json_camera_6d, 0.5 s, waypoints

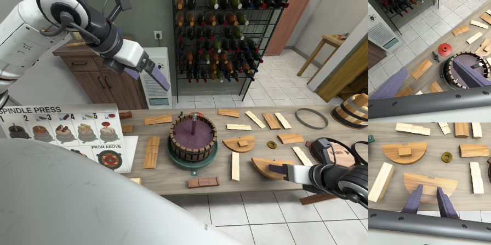R 368 178 506, 4 21 98, 100 7 -6, 40. L -117 -145 450, 28 18 94, 86 39 -33, 128. Base. Camera 566, 0 -65 -76
{"right": {"position": [0.368, 0.178, 0.506], "rotation": [0.077, -0.975, 0.208, 0.996, 0.067, -0.056], "gripper": 0.040}, "left": {"position": [-0.117, -0.145, 0.450], "rotation": [0.423, -0.905, 0.050, 0.863, 0.385, -0.326], "gripper": 0.128}, "base": [0.000, 0.000, 0.000]}

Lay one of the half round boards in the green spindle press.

{"right": {"position": [0.218, 0.108, 0.422], "rotation": [0.033, -0.978, 0.206, 0.999, 0.029, -0.021], "gripper": 0.030}, "left": {"position": [-0.117, -0.145, 0.450], "rotation": [0.423, -0.905, 0.050, 0.863, 0.385, -0.327], "gripper": 0.128}, "base": [0.000, 0.000, 0.000]}
